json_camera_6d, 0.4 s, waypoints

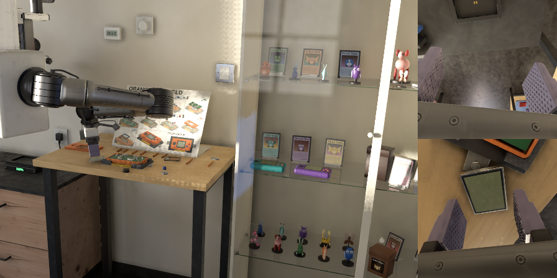R -462 51 1715, 8 97 23, 27 20 -94, 56. L -842 -278 2051, -3 97 25, 81 17 -56, 94. Base. Camera 527, 3 -97 -25
{"right": {"position": [-0.462, 0.051, 1.715], "rotation": [0.960, -0.135, 0.244, 0.267, 0.197, -0.943], "gripper": 0.056}, "left": {"position": [-0.842, -0.278, 2.051], "rotation": [0.581, -0.183, 0.793, 0.813, 0.169, -0.557], "gripper": 0.094}, "base": [0.000, 0.000, 0.000]}

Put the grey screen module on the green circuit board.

{"right": {"position": [-0.461, 0.071, 1.718], "rotation": [0.958, -0.145, 0.249, 0.275, 0.213, -0.937], "gripper": 0.056}, "left": {"position": [-0.842, -0.278, 2.051], "rotation": [0.581, -0.183, 0.793, 0.813, 0.169, -0.557], "gripper": 0.094}, "base": [0.000, 0.000, 0.000]}
